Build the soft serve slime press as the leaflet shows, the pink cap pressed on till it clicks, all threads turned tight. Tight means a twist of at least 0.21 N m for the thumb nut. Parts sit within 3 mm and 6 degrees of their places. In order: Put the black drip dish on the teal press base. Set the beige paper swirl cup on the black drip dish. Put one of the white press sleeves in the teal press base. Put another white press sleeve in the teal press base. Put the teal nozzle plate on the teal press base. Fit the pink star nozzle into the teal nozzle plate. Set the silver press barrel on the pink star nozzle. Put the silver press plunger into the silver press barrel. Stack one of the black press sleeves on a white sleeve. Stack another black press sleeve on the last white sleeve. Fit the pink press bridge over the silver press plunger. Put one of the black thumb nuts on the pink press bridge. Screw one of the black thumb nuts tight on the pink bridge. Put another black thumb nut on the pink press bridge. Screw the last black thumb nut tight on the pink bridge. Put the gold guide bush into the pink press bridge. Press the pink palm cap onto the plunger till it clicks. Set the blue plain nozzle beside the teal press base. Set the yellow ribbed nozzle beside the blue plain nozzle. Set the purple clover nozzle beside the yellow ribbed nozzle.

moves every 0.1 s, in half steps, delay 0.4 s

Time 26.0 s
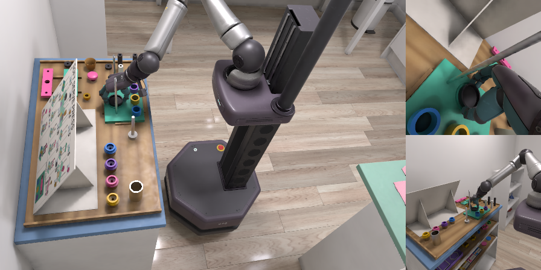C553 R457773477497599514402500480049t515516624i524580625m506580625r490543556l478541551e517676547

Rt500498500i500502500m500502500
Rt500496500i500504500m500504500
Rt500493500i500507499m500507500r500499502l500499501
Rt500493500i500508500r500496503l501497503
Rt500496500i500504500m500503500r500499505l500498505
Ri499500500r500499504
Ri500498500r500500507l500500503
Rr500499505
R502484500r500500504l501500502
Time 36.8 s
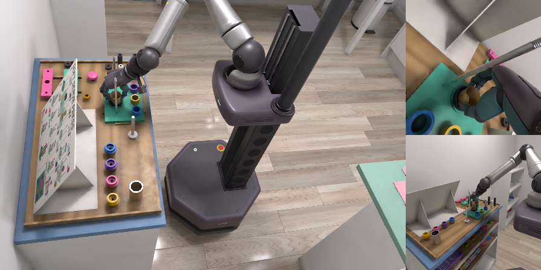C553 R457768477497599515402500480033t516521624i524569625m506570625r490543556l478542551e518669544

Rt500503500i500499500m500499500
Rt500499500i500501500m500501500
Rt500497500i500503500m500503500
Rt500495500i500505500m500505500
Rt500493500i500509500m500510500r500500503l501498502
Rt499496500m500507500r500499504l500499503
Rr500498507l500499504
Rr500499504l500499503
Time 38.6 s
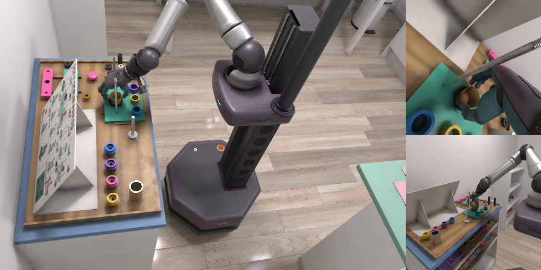C553 R457767477497599515402500480051t515514624i524579625m506580625r490541565l478539559e518669544

R502412500e545446489
R502430500e537460491
R502456500e521478495
hold
hold
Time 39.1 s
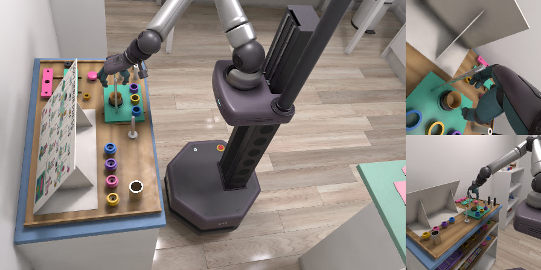C553 R457747477497599515402500480051t515514624i524579625m506580625r490540566l479539560e527655543

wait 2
Ri499502501m500499500
Rt500494501i498508501m499489495
Rt500485501i495517501m499474480
Rt500478500i494522499m499467462
Rt500480498i493518497m500477458
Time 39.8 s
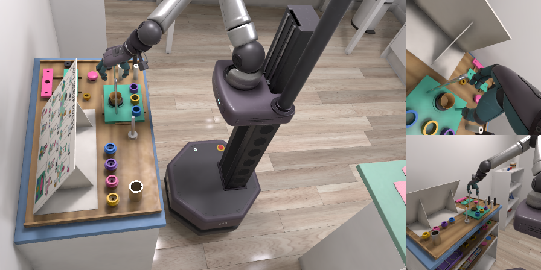C553 R456740477497599515402500480051t515514624i524579625m506580625r490540566l479539560e532650542

Ri497509498m500490471
Ri497503499m501499488
Ri499500500m501499495
hold
R504496501t500511501i500489501
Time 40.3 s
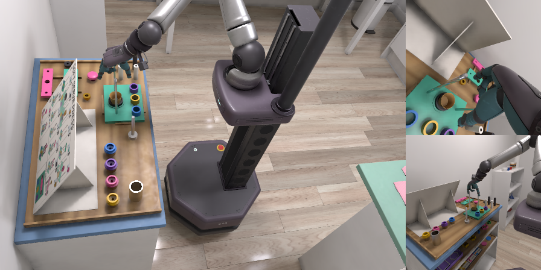C553 R457740477497599515402500480066t515493624i518603625m505546589r490540566l479539560e532650542

R509490502500502500500m500500499
R511486504t500514501i500486501
R514482505498504500500t500512500i500487500
R512482505t500513500i500486500
R511482504t500513500i500488500
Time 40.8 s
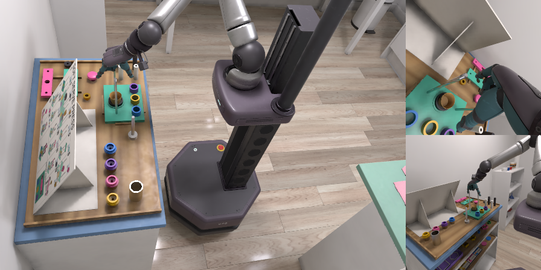C553 R457740477497599515402500480068t515490624i515603625m506543575r490540566l479539560e532650542

R512482505498502500500t500512500i500488500
R514482509t500510500i500495500
R515480513498504500500t500502500i500495500
R518480516t500502500
R519478518498504500500t500499500i500499500
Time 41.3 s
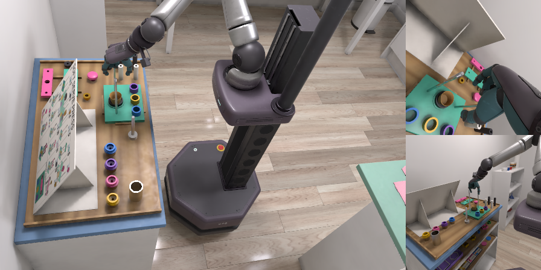C553 R459737478497599515402500482036t515511624i515580625m506544574r490540566l479539560e536647542

R519478520498504499500t500506499i500494499m500500499r500500499l500500499
R517478521498504499500t500502500i500498500m500500499r500499500e534498512
R517480521498504499500t500506499i500494499m500500499r500500499
R516482523498504500500t500499500i500502500m500500501r500500501
R515488527498504500500t500499500l500500501
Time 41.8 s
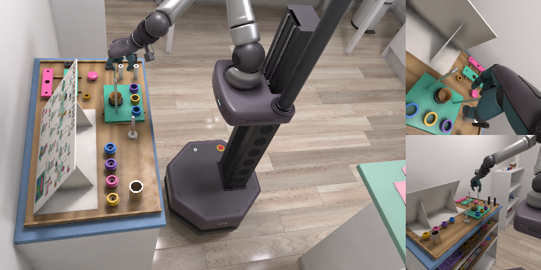C553 R462732481497599513401499484025t515519625i515573625m506544574r490540566l479539560e542645543

R512492532498504500500
R510496533496504499500
R510498533496504499500
R510500535498504500500
R508500535498504500500
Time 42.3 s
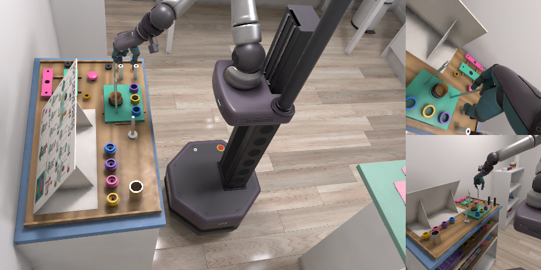C553 R465728485498599512401499488020t515522624i515571625m506543574r490540566l478539559e550644545

R508502535498506500500e525512517
R506504532
R502510533498504499500
R499514531498504499500
R497516532496504501500
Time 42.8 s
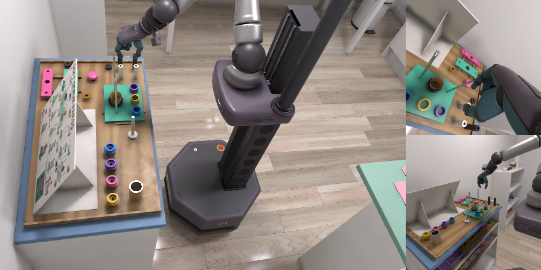C553 R467728493498600510400499491021t515521624i515572625m506544574r490540566l478539560e557645549

R497516532498504500500
R497516532498504500500
R497518530498504500500
R496520526498504500500
R493522524498506500500e497518513
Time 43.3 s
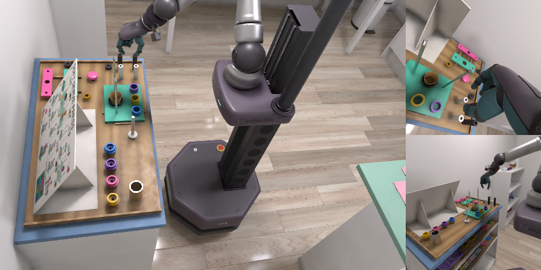C553 R467730500499600507400499494021t515521624i515572625m506544574r490540566l478539560e561648552

R491524521
R488526519498504500500
R490526519496504499500
R490526519
R490526519498504500500
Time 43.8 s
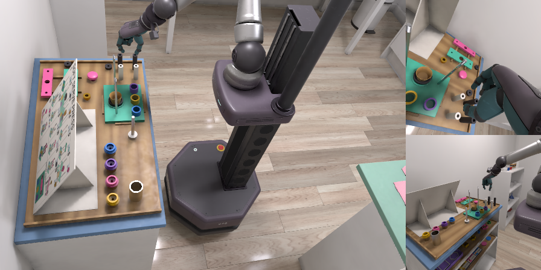C553 R466735507499600506400499498021t515521624i515572625m506544574r490540566l478539560e562651555

R489526515498504500500
R488524511498504500500
R487524507498504500500
R485524506498504500500
R485526506498504500500
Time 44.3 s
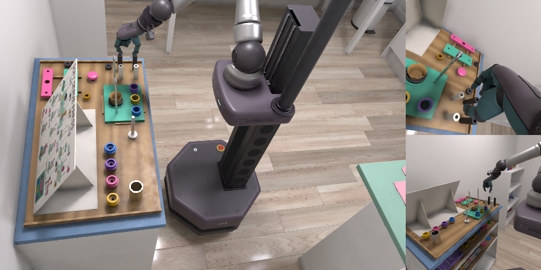C553 R463741511500600503400500500021t515521624i515572625m506544574r490540566l478539560e559655557

R486526503498504500500e480524511
R488524503498504500500
R490520502
R492518502498502500500
R496516499
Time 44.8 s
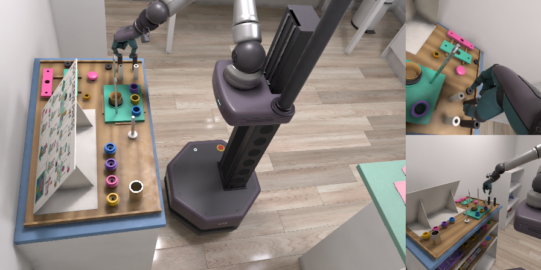C553 R460747513500600502400500504021t515521624i515572625m506544574r490540566l478539560e555659559

R498514500500502500500
R498512499
R498512499
R498512499
R498510499
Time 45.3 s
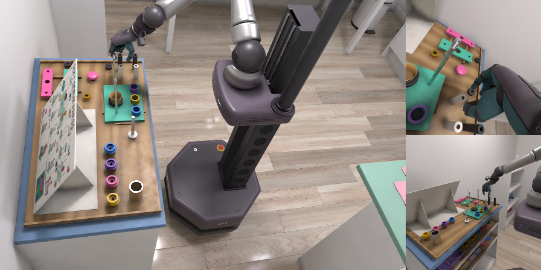C553 R457752514500600500400500506021t515521624i515572625m506544574r490540566l478539560e552663560

hold
hold
R502498500
hold
hold
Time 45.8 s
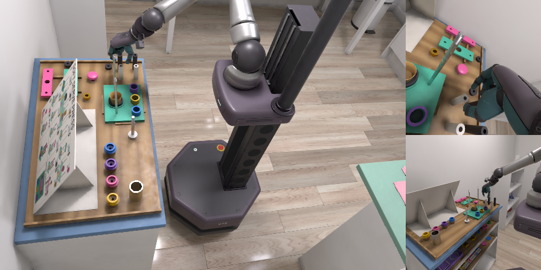C553 R457755514500600500400500506021t515521624i515572625m506544574r490540566l478539560e550665561

R502512500
R502528500
R502540500
R502544500
R502542500e489542515
R501536498e491536513
R501522498
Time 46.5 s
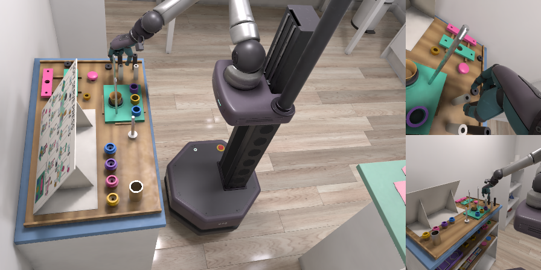C553 R456758514500600500400500506021t515521624i515572625m506544574r490540566l478539560e549666561

hold
hold
hold
Rt500505500i499497500
hold
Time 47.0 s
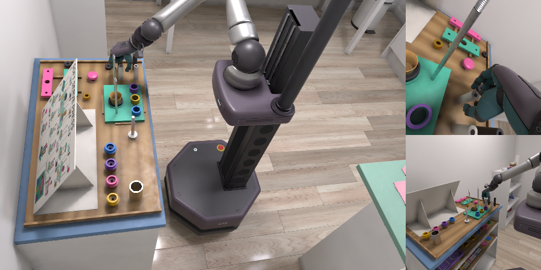C553 R456766514500600500400500506021t515521624i515572625m506544574r490540566l478539560e546674564

R502498501
Rt500504500i500497500
Ri500496500
Rt500503500
Rt500503500i500496500
Rt500503500i500496500
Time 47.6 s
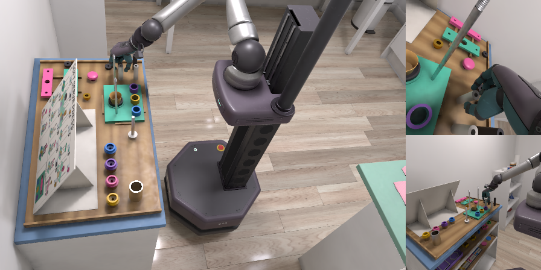C553 R456766514500600500400500506015t515526624i515570625m506543574r490540566l478539560e546674564

Rt500503500
Rt500503500i501496500
Rt500504500i501496500
Rt500499500i500498500
R501500498t500505499i500496499m500500499r500500499l501500499
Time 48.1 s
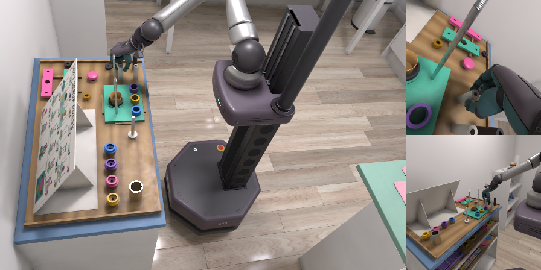C553 R456766514500600500400500506008t515530624i515564625m506543574r490540566l478539560e546674564

Rt501511497i501490497m500500497r500500497l501500497
R501496498t501516495i502486495
R502482500t502515495m500500497r500500497l501500497
R502462500t502516495i503485495m500500497r500500497l501501497
R502430500m500500497r500500497
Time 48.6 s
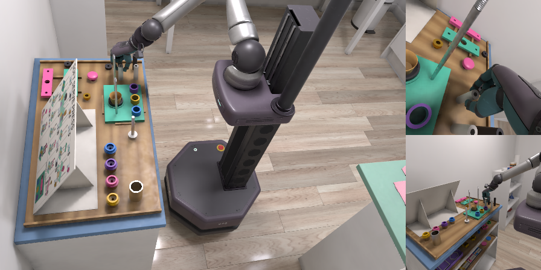C553 R456766514500600500400500506006t515532624i515562625m506544574r490540566l479539560e546674564

R501404498m500500497r500500497l500500498e532432478
R502384493m500500497r500500497l500500498e539426472
R503376487e542430471
R503372477i501485495m500500497r500501497l500501498e538436468
R505372468e532444470
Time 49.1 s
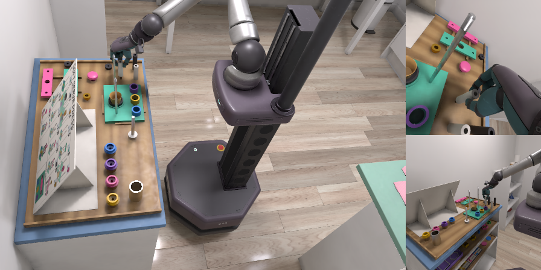C553 R456758514500600500400500506004t515533624i517561625m506544569r490540561l479540555e548669562

R505376453m500500497l500501498e521450468
R506382441e512454466
R507392424m500501498r499501499l500501499e499456461
R508404412e488456458
R508420397e476454450
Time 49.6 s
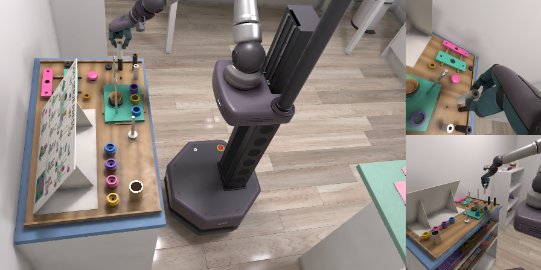C553 R457730510499600500400499507004t515533624i515561625m507544565r491541557l479540552e556654555

R508434387t503515495r500502499e468456444
R508454377e458458438
R509474374e451462434
R508502381e447466434
R508526397498500500500e448476438
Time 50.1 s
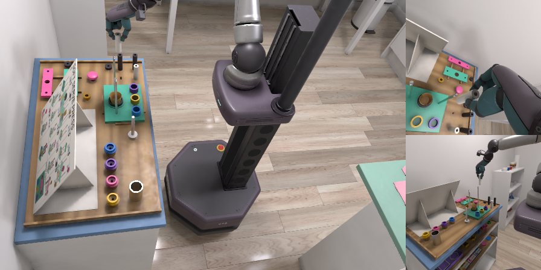C553 R458709492500600500400500506005t515533624i515561625m507545563r490542556l478542551e556643547

R507540433e459488456
R505542468e472498478
R502528491
R502514500
hold
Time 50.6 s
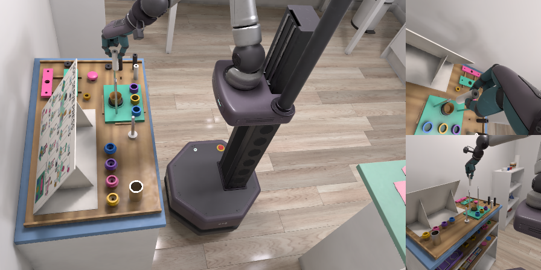C553 R459707466500600500400500506005t516533624i515561625m507545563r490543556l478542551e546635532

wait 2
R502500501500500502500
R505506503501500504500
R505508505
R505508503
R502508501500500502500t501515495
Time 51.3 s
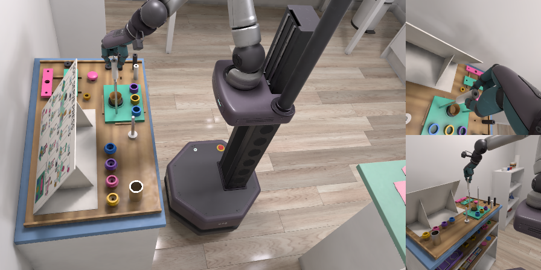C553 R459712463500600500400500506005t516533624i515561625m507545563r490543556l478542551e542635529

R502508501
R502508501
R502510501
R502512500
R502512500
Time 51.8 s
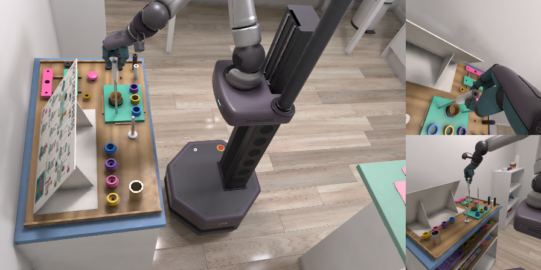C553 R460714464498600500400498506005t516533624i515561625m507545563r490543556l478542551e542634529

R502512500
R502512501
R502512501
R504510501
R502498501
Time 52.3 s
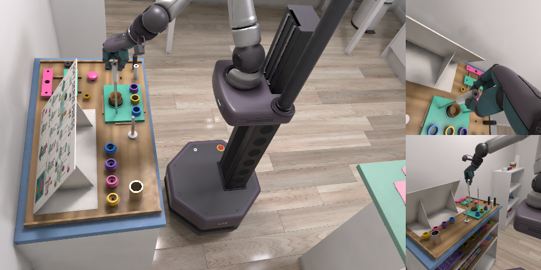C553 R459716464498600500400498506005t515533624i515561625m507545563r490543556l478542551e542634528

R502492500
hold
hold
hold
hold
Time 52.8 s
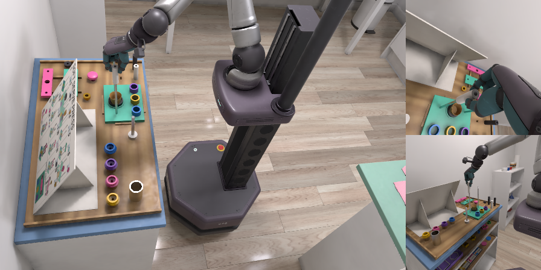C553 R460719464498600500400498506005t515533624i515561625m507545563r490543556l478542551e541634528

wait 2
R502500500
hold
R504500499
hold
R504498501
R505498503
R503498503
R501500504
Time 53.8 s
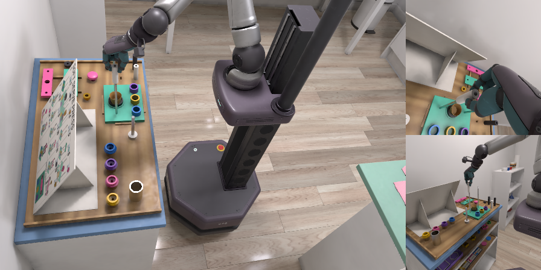C553 R460718463498600500400498506005t515533624i515561625m507545563r490543556l478542551e541634528

hold
R500500500
hold
hold
hold
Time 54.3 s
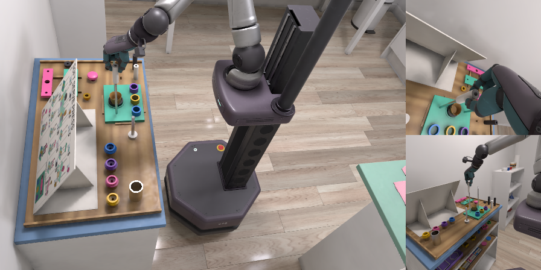C553 R460718464498600500400498506005t515533624i515561625m507545563r490543556l478542551e541634528

hold
R504502499
R504506499
hold
hold
hold
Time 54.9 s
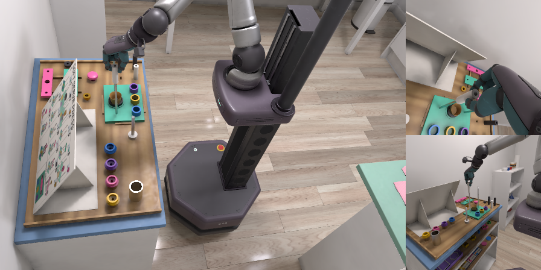C553 R460718464498600500400498506005t515533624i515561625m507545563r490543556l478542551e541634528

hold
R500514502498500500500t501513496i502486495
R501530504492500500500
R501542506480500501500t501512497i502487496e491524533
R502548508466500502500i502488496e498536552
R504550509458500504500t501512496e503548565
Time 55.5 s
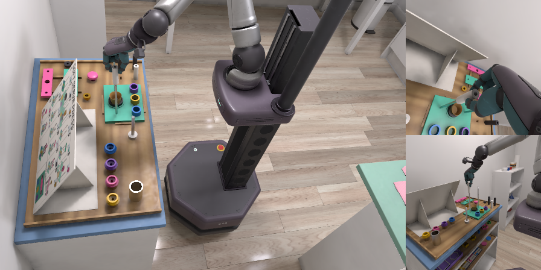C553 R460719463498600500400498506005t515533624i515561625m507545563r490543556l478542551e541634528

R504552509456500504500e502556569
R504556507462500503500t501511496i502489496
R503564505469498501500
R503572503
R502580501492500502500
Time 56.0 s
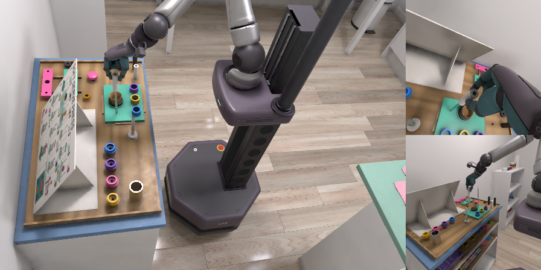C553 R459729464496598480400498507005t515533624i515561625m507545563r490543556l478542551e540640535

R502582500
R502582500
R502576500500500500500
R502568500
R502552500
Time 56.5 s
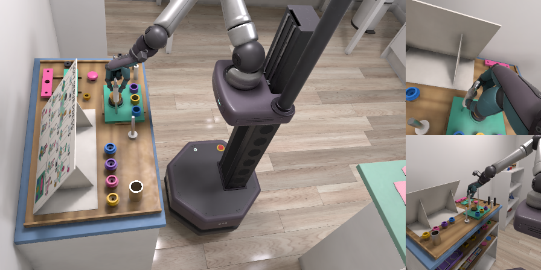C553 R460745464495593463400498507005t515533624i516561625m507545563r490543556l478542551e535654547

R502538500
R502520501
hold
hold
R502500500
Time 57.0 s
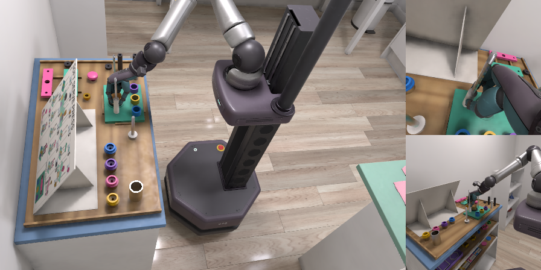C553 R460760464496593463400498507005t515533624i516561625m507545563r490543556l478542551e526671552

hold
Rt502508498i501492498
Rt500503499i500497499
Rt500499500i500501500
Rt500497500i500503500
Rt500495500i500505500
R502498501t500489500i500510500m500499505r500498504l500500503
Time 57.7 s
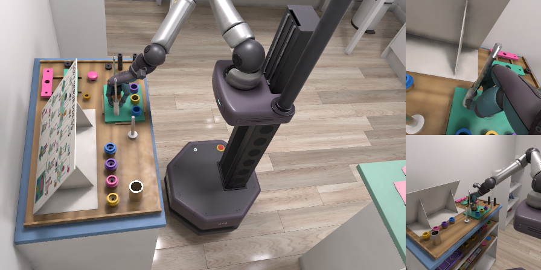C553 R460762464495593463400498507005t515533624i516561625m507545563r490543556l478542551e525674553

Rt500491500i500508500m500498507r500499503l500499503
Rm500499509r500498507l501498506
Rr500499504l500499504
Rm500501504r500500504l500500503
Ri499500500r500500502l500500502
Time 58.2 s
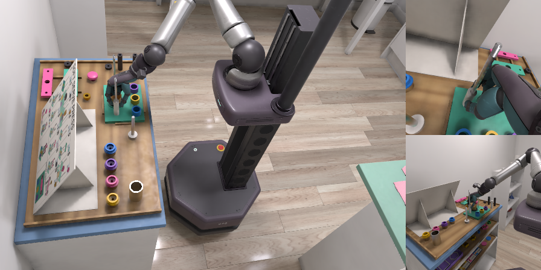C553 R460763464495593463400498507014t515527624i516567625m507545564r490543556l478542551e525674553

Rm500500502r500500502
R502494500r500500502
R502474500r500500502l500500501
R502448500r500499501
R504418499r500499501
R504396499l501499501
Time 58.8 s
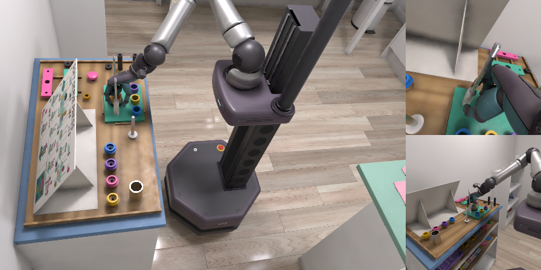C553 R460762464495593463400498507022t515521624i515573625m507544574r490541564l478540558e525674553

R503380497
R502374500e577384451
R502372501502500500500e580406458
R505380513504500499500e579440479
R515410546508502498500e582472507
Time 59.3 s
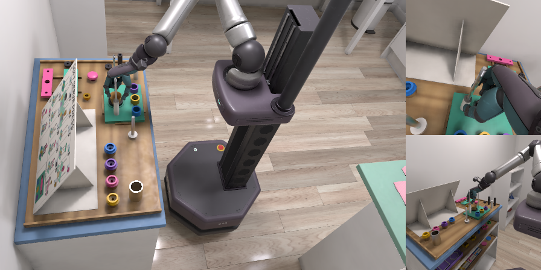C553 R460750464495593463400498507022t515521624i515573625m507543574r490540566l478540559e531661550

R524446583512504497500e583498529
R528482608516504496500e581512538
R528504619518504496500e574518536
R528522619519504495500e567518529
R527536615519504495500e557516523
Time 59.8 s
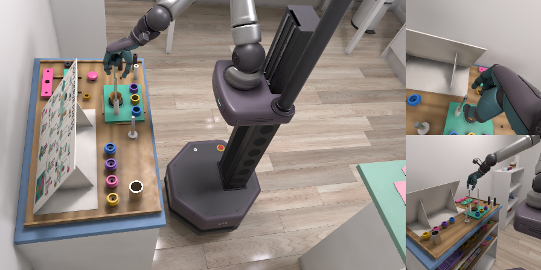C553 R460724467495594466400497507022t515521624i515573625m507543574r490540566l479539560e549642543

R528550610519504495500e547512517
R527560603520504497500e534508512
R522574593520504497500e516506506
R520588582520506497500e495506505
R514598560520506497500e472516511
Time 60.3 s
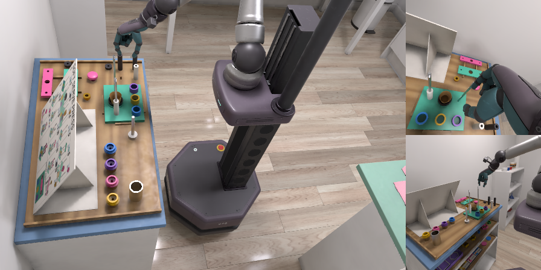C553 R466724493497598479401499511022t515521624i515573625m507543574r490540566l479539560e565645550

R512598540518504498500e456530521
R507584519512502499500
R504564507508502498500
R502538501
hold
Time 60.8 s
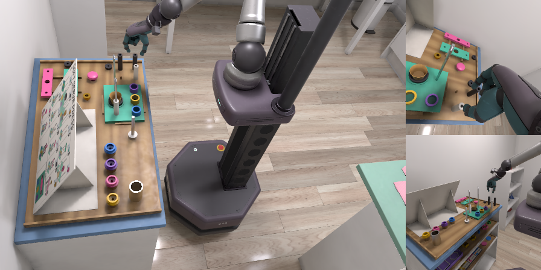C553 R471742514499600494401500514022t515521624i515573625m507543574r490540566l479539560e568647552

hold
hold
R500512498
R498528499
R498542499
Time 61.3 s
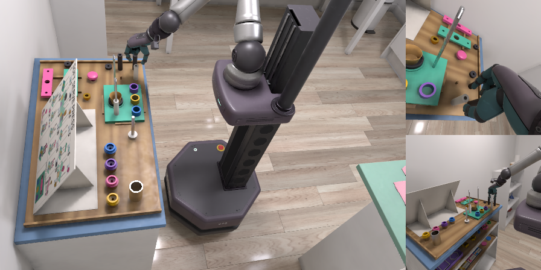C553 R472755517500600499401500516022t515521624i515573625m507543574r490540566l479539560e561654557

R500546500
R501542498
R501534498
R501520498
R502510500
